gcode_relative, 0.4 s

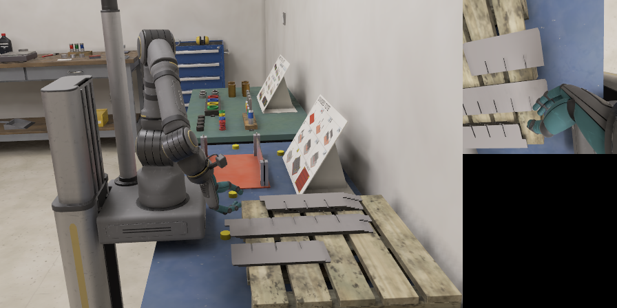R 262 -176 966, 79 51 -34, -29 -19 -94, 18, tips 13 24 104, 20 54 105, 5 55 105. Base. Camera 220 -1253 1444, 3 95 -32, 100 -4 -3

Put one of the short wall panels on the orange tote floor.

G91 G1 X-33.7 Y-63.9 Z-13.9 A6.1 B-12.0 C-22.0 S17.7
